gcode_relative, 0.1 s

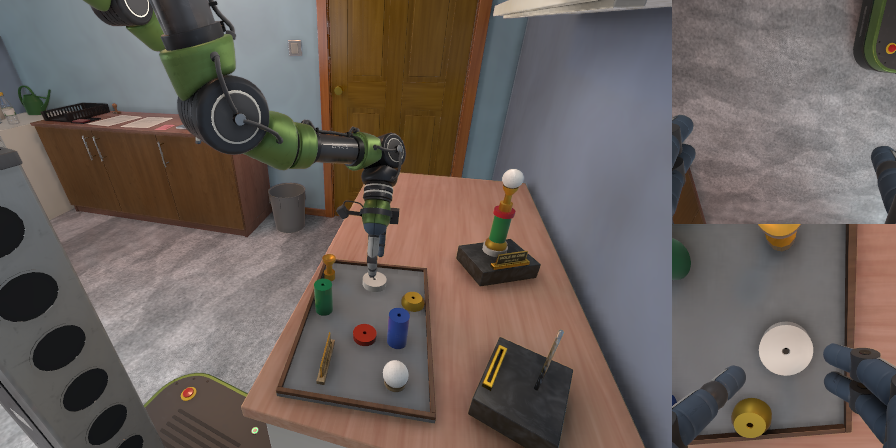R 357 -406 79, 0 1 -100, 97 26 0, 58, tips 0 -37 146, 12 37 147, -12 37 147. L 631 291 223, 0 0 -100, -100 0 0, 126, tips 0 75 145, 12 -74 147, -12 -74 147. Base. Camera -232 -612 535, 77 39 -50, 44 -90 -2

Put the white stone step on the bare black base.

T1 G91 G1 X0.0 Y0.0 Z0.0 A0.0 B0.0 C0.0 S62.4
